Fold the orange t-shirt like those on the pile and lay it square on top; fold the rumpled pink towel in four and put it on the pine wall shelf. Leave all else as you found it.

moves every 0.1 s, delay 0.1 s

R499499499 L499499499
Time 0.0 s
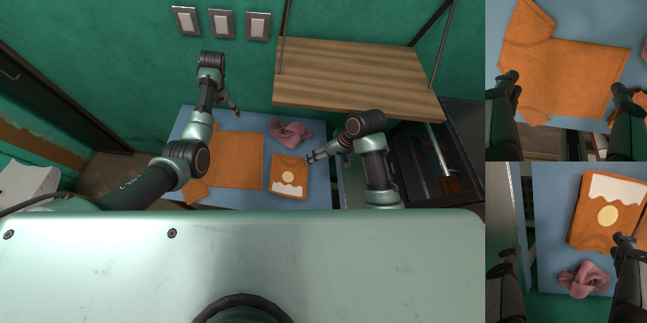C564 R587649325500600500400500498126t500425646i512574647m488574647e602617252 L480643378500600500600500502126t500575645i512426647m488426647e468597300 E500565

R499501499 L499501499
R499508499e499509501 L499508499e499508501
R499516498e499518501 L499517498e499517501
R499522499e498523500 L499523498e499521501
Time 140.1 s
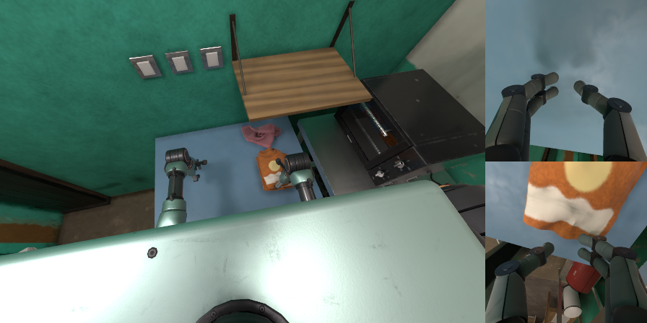C563 R553686318504600504581494558034t500474645i512525646m488525647e565625237 L446698335506599515517514403021t500520645i512481647m488481647e453625249 E490564

R499499505499513502500
R499500505499513501500
R500500505499512501500
R500500504500512501500
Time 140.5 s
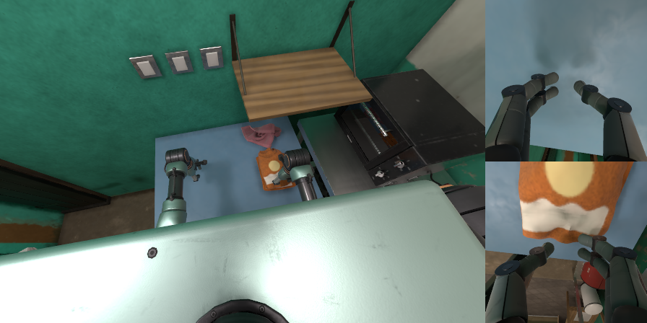C563 R553687321502600502591497540034t500474645i512525646m488525647e566626242 L446698335506599515517514403021t500520645i512481647m488481647e453625249 E490564

R499500504500512502500
R499500504499512502500
R499500504499511501500
hold
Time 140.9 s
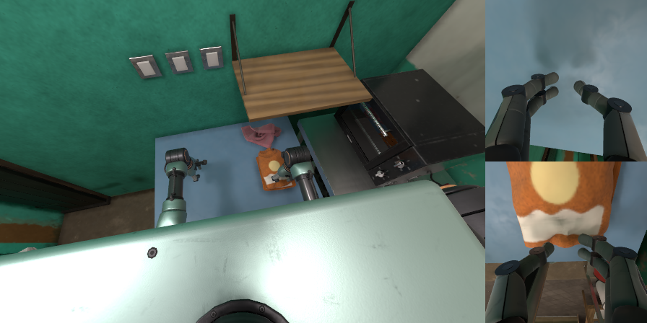C563 R552687323500600500597500523034t500474645i512525646m488525647e567626245 L446698335506599515517514403021t500520645i512481647m488481647e453625249 E490564

R499499500500502500500
R500499499
hold
R500499500t500495500i500505500m500505500
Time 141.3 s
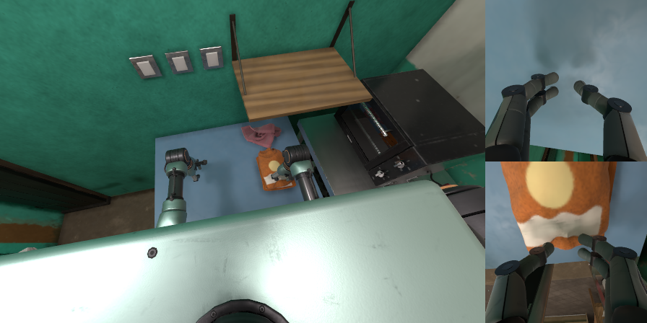C563 R552687324500600500598500518034t500474645i512525646m488525647e567627246 L446698335506599515517514403021t500520645i512481647m488481647e453625249 E490564

R499499504501500500500t500487500i500513500m500513500
R497499508502500501500t500479500i500521500m500521500
R496499510502500501500t500480500i500521500m500521500
R496500511502500500500t500486500
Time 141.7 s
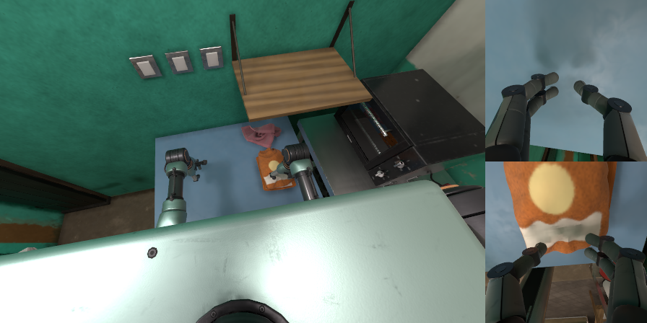C563 R551687326499600501598500518062t500460645i512539647m488538647e567627247 L446698335506599515517514403021t500520645i512481647m488481647e453625249 E490564

R496500512503500500500
R496500513503500500500
R496499513503500501500
R496500514503500501500
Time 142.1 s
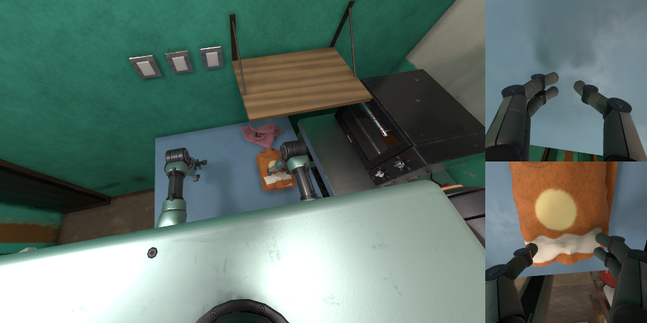C563 R549687332499600505598500518083t500450645i512549646m488549647e565627250 L446698335506599515517514403021t500520645i512481647m488481647e453625249 E490564

R496501516503500500500
R495501517503500500500
R495501517504500501500
R495501517504500501500
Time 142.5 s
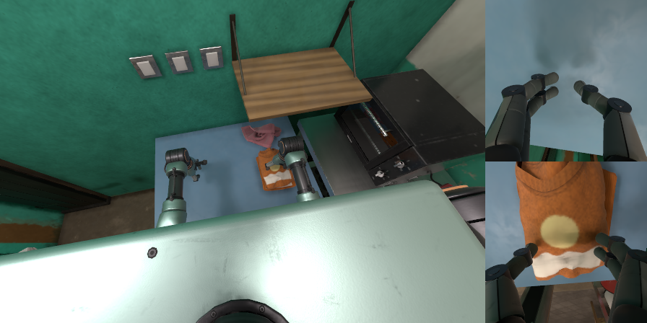C564 R547688340498600509598500518083t500450645i512549646m488549647e563627255 L446698335506599515517514403021t500520645i512481647m488481647e453625249 E490564

R496501516504500500500
R496501517504500500500
R496502517
R496503518
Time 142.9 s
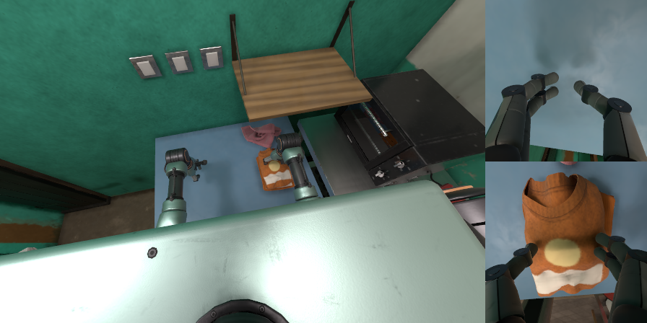C563 R545689347498599514598500518083t500450645i512549646m488549647e562627260 L446698335506599515517514403021t500520645i512481647m488481647e453625249 E490564

R496504517499500500500
R497505517498500500500
R498506513497500500500
R499507507497500500500
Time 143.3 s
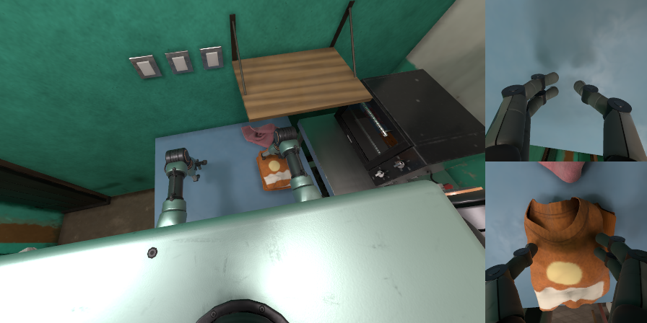C564 R544692355498599512598500518083t500450645i512549646m488549647e560626269 L446698335506599515517514403021t500520645i512481647m488481647e453625248 E490564

R500507502497500499500
R500508500496500499500
R500509499496500500500
R500509499497500500500
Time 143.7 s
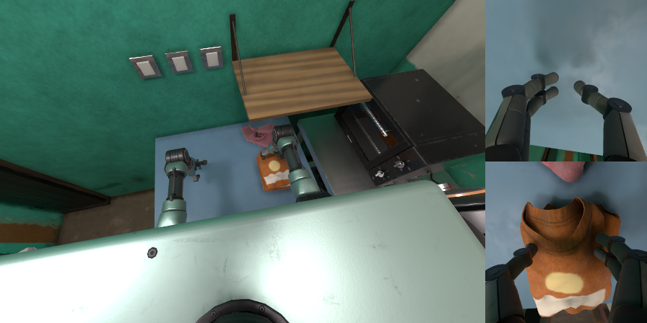C564 R544695356499600506598500518083t500450645i512549646m488549647e559624275 L446698335506599515517514403021t500520645i512481647m488481647e453625248 E490564

R500506499498500499500
hold
hold
R500499498
